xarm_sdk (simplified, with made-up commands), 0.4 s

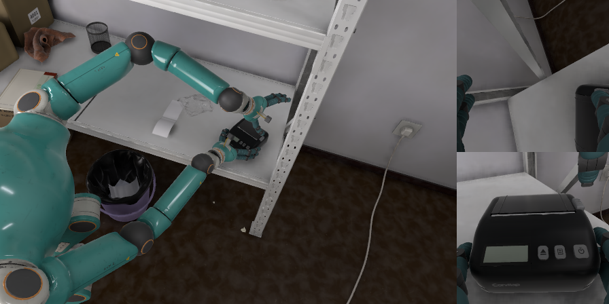R 735 315 29, 68 65 -34, 69 -72 1, 126, tips 0 -73 145, 12 71 146, -12 71 146. L 834 328 153, 75 27 -61, -50 -38 -78, 126, tips 0 75 145, 12 -74 147, -12 -74 147. Camera 486 -437 981, 16 59 -79, 99 -13 11
right.set_servo_cartesian([735.1, 314.7, 29.0, 178.7, -69.9, 44.8])
right.set_gripper_position(850)
right.move_thumb(0.0, -73.2, 145.3)
right.move_index(11.5, 70.9, 146.3)
right.move_middle(-11.5, 70.9, 146.3)
left.set_servo_cartesian([834.0, 327.7, 152.9, -127.8, -8.7, -63.6])
left.set_gripper_position(850)
left.move_thumb(0.0, 75.1, 145.5)
left.move_index(11.5, -74.0, 146.5)
left.move_middle(-11.5, -74.0, 146.5)

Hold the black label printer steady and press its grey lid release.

right.set_servo_cartesian([736.5, 315.9, 29.4, 178.7, -69.9, 44.8])
right.set_gripper_position(717)
right.move_thumb(0.0, -61.0, 148.5)
right.move_index(11.5, 57.9, 148.1)
right.move_middle(-11.5, 58.3, 148.1)
left.set_servo_cartesian([835.5, 333.5, 148.3, -128.2, -10.4, -61.6])
